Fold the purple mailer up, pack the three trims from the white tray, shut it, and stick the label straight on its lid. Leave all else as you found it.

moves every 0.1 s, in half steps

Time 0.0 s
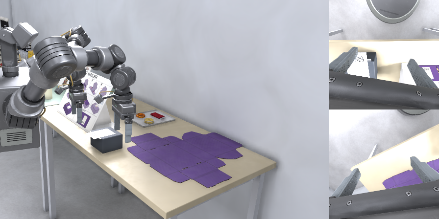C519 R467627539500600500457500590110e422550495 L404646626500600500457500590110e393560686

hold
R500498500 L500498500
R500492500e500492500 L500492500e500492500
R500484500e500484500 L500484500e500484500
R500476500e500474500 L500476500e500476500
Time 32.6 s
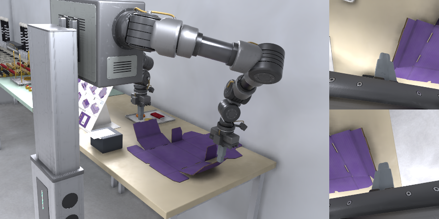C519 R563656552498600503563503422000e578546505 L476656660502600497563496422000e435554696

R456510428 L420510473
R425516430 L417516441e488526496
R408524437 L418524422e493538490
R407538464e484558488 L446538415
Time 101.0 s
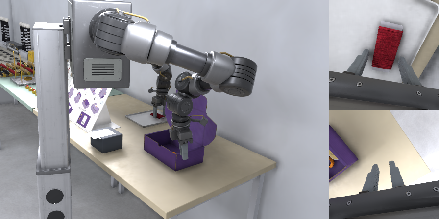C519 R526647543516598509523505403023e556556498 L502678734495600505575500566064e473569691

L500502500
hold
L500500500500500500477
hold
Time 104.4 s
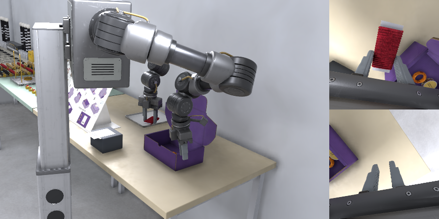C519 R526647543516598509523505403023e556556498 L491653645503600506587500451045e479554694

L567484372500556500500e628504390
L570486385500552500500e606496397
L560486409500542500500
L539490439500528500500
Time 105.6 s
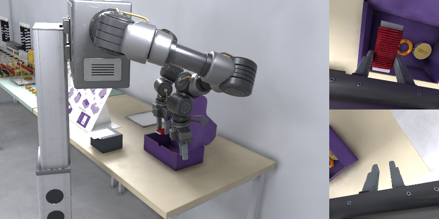C519 R526647543515598509523505403023e556556498 L506656619505600504560500420045e502558670

L500582502
L500586500e483556486
L498576500
L500558498
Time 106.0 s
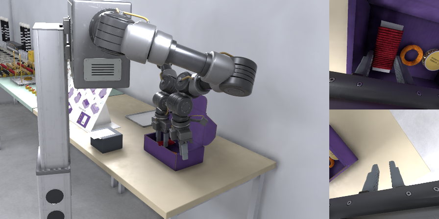C519 R526647543516598509523505403023e557556498 L506672619505600504560500420045e498569668

L500538500
L500522500500500500510
hold
L500502500
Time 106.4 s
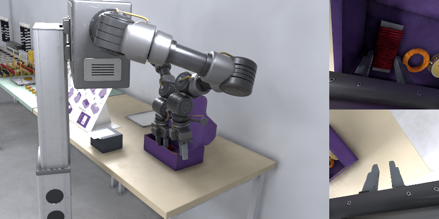C519 R526647543516598509523505403023e556556498 L506678619505600504560500420051e497572667

L500500500
hold
hold
L500462500
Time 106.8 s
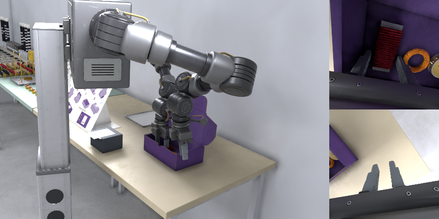C519 R526647543515598509523505403023e556556498 L506677619505600504560500420055e497572667

L500420500
L500390500
L495382505500504500500e527414516
L473392535502524500500e503416542
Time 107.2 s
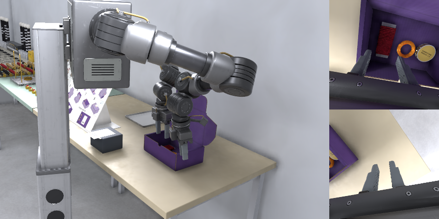C519 R526647543515598509523505403023e556556498 L506656619506600503558499418055e501560671

L451406571501548502500e466418576
L433416593501560504500
L432416601501564504500
L440418601501564502500
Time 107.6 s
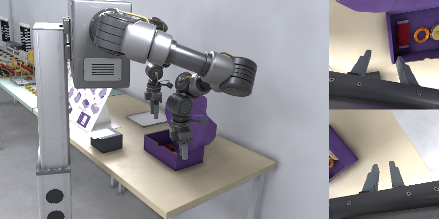C519 R526647543515598509523505403023e556556498 L493639638506600502521501402055e490544688

L456418601501564502500
L503430601501564504500
L550442602501564504500
L583454601501564504500e447452527
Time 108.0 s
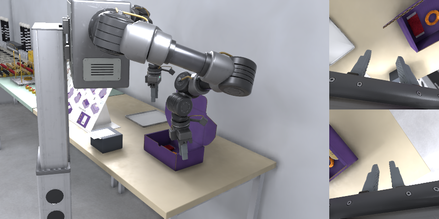C519 R526647543516598509523505403023e556556498 L496626658504600500477501403055e467531704

L596458598501564502500e477456509
L602460591501564502500
L606460576501564502500
L614464530501564502500
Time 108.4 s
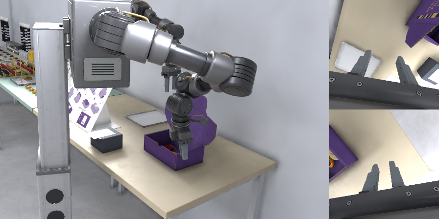C519 R526647543516598509523505403023e556556498 L516618675502600499438500421055e466524704

L621470481502564500500
L623476440502564500500
L616482422502562500500e614478415
L592486429502552500500
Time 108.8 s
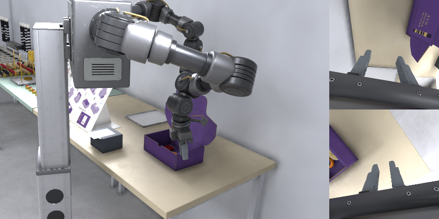C519 R526648543515598509523505403023e556556498 L540613664500600499411500454055e487520691

L567490448502538500500
L535494473502520500500
L510498492500508500500
hold
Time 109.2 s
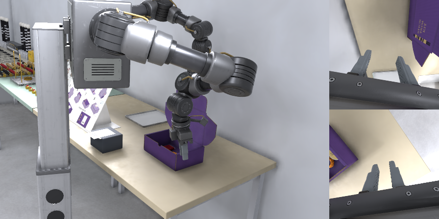C519 R526647543516598509523505403023e556556498 L547612658500600500406500467055e496518683

hold
hold
B497500504
B489500517
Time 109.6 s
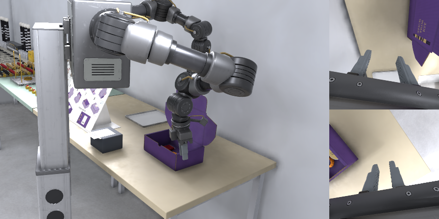C519 R526648544515598509524505403023e556556498 L545612659500600500406500466055e495518683

L496498501 B478499536
L488496505 B468498553
R488494505 B461498561
B459498563
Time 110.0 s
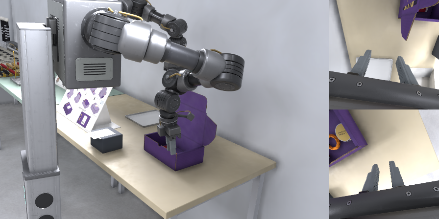C519 R511647554514598511539505408023e550556512 L512612672500600500413500451055e464518687

B462498559
B468498550
B478499534
B489500516
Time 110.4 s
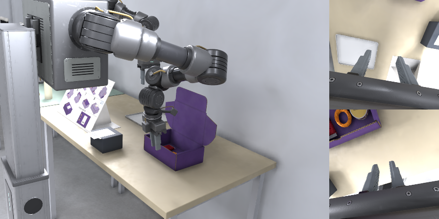C519 R498647560512598513551505414023e542556526 L483612677501600500420500440055e430518685

R505502499 L509504501
hold
hold
R500500500
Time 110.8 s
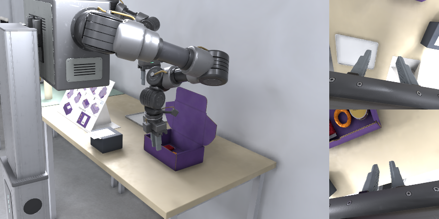C519 R499648560512598513551505414023e541556526 L485613677500600500420500440055e429518685

hold
hold
hold
hold
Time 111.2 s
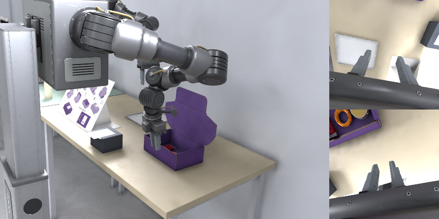C519 R499647560512598513551505414023e541556526 L484612677500600500420500440055e429518685

L503500499
hold
hold
hold
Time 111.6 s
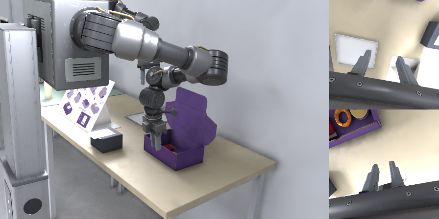C519 R499647560512598513551505414023e542556526 L484612677500600500420500440055e429518685

hold
hold
hold
R531462514496466500500 L516508484
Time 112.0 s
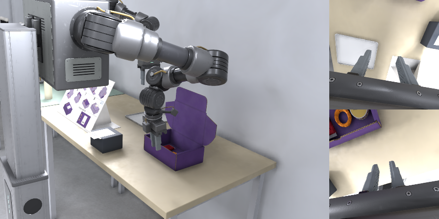C519 R499647560512598513552505415023e542556526 L485612677500600500420500440055e429518685

R565426527491432499500 L533516468
R593410538489414498500 L546520457
R600422540488412500508 L549520457500500500497
R608442545490412501500 L549518457
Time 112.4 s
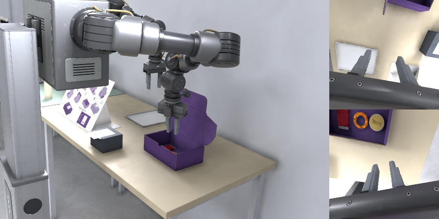C519 R517631568505599511590500457025e547540518 L493616668500600500420500440055e437521680

R614460550491410499500e506442490 L544520456
R619476553489410498500 L543520458500500500497
R619480553489410498500 L544520461
R620482552489412498500 L544520461500500500497
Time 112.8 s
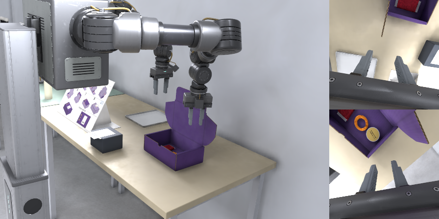C519 R541626578500600505599499517031e548530520 L502620660500600500420499440046e447524673

R619482551491414499500 L545518459
R600484542492426498500 L538516467501500498497
R572486531495446497500 L526512476
R539492516498470496500 L513504486500500500497
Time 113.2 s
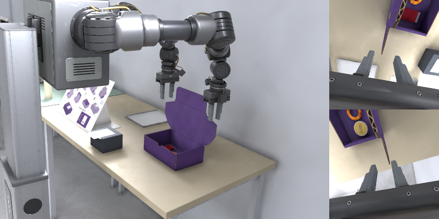C519 R559623586499600500581500558031e543526532 L509623654500600500420500440040e454528666

L504500493500500500500
L500500500500500500497
R501500498500500500500
L500500500500500500497
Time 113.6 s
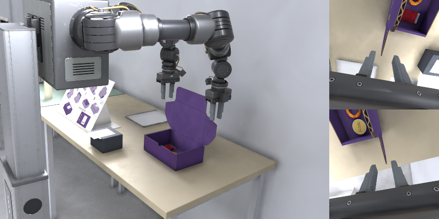C519 R560623586500600500580500560031e542526534 L509623654500600500420500440034e455528665

hold
hold
hold
R498500499 L498498499
hold
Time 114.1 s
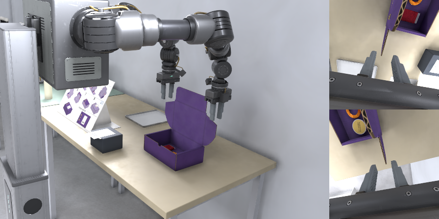C519 R560623586500600500580500560031e542526534 L509623654500600500420500440034e455528665

L499498502500500500497
L499498502
hold
hold
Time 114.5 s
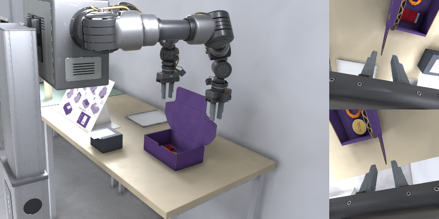C519 R560623586500600500580500560031e542526534 L509623654500600500420500440031e455528665

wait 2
R498504499 L502504501
R497510501500502500500 L501510503500502500500
R497522501 L501522503
R497532501 L500532500
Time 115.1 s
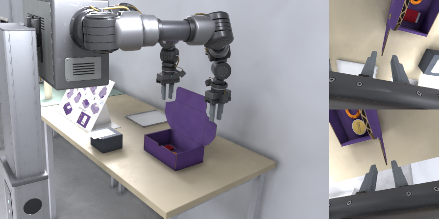C519 R560625586500600500580500559031e542527534 L509625654500600500419500441031e455529665

R498540499 L500540500
R500538500500500500468 L500538500500500500469
R500524500 L500524500
hold
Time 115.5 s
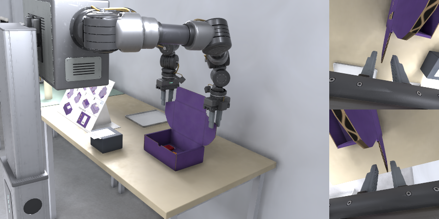C519 R559632586500600500580500559020e542532536 L509632654500600499419499441026e456534664

hold
L498500499
hold
R498500499500504500500 L497500498500496500500
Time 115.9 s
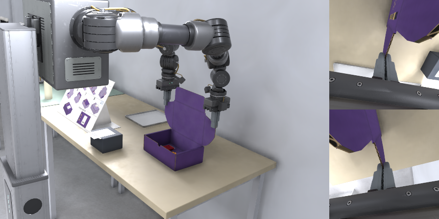C519 R559632586500600500580500559002e542532536 L509632654500600500419500441002e456534664

R488500493500526500500 L489500491500472500500
R475498488500554500500 L480498479500444500500
R461498484500582500500 L474498466500420500500
R450500487500598500500 L473500454500404500500
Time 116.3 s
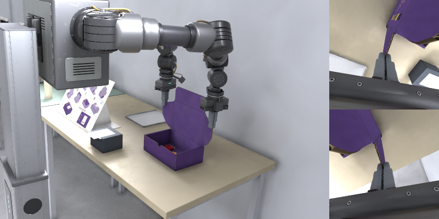C519 R555632584500600500595500531002e543534531 L506632651500600500443500418002e453536666

R443500495503606499500 L480500447501394498500
R440502504504608498500 L488502442500390496500e502516497
R439504513506610497500e500526493 L494504439502390492500e509510489
R442508517512606495500 L499508439503396488500e515508483
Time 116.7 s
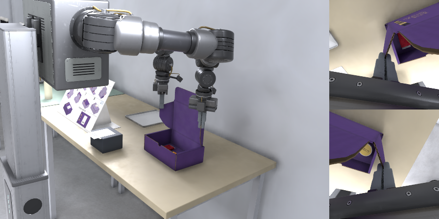C519 R544632584503600502591498458002e544539528 L503632640503600502514502401002e453540666

R443512518518596489500 L499512442505404480500e511512485
R448518514523582484500 L496518447507418472500e508522486
R458526501529552478500 L487524458513448466500e504530489
R466530487529522470500 L478530471518476464500
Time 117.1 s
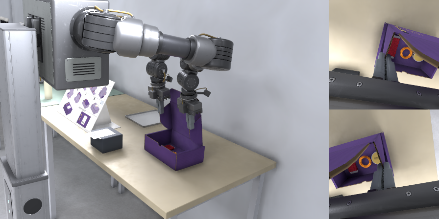C519 R534636587517598513555501416002e544546526 L502636630517598513563499423002e455543663

R471536478526504467500 L471536478525496466500
R476538477524494463500 L470538485529506466500
R485540475520484461500 L473540491532516470500e526530455
R489536475513480461500 L474536497533520475500e532526445
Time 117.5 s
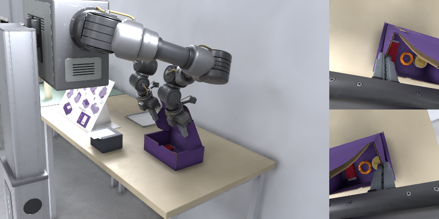C519 R529643583540587530558501419002e543556523 L497643626540587530561499420002e457551658

R496522484506486474500 L484522500521516487500e521514464
R500510493502494489500 L493510500509506496500
hold
hold
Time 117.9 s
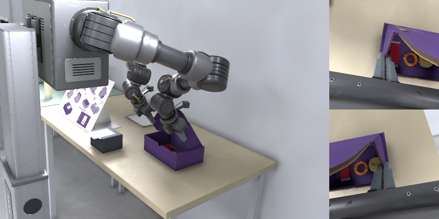C519 R528646581547581535563497422002e542560522 L495646626548581535555503417002e460553652

R503502499
R503502499498498499522
R501502498
R492492490497500501500
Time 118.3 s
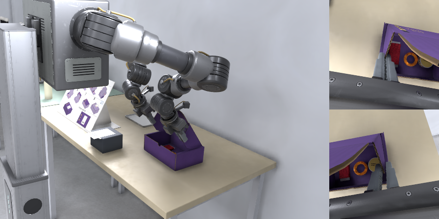C519 R528646580547581535563497423017e542560521 L495646626547581535555503417002e460553653

R478470482497502505500e501482519
R465454477499514513540e495460548
R455448478500536523540e491430583
R448446481501554531540e483404601
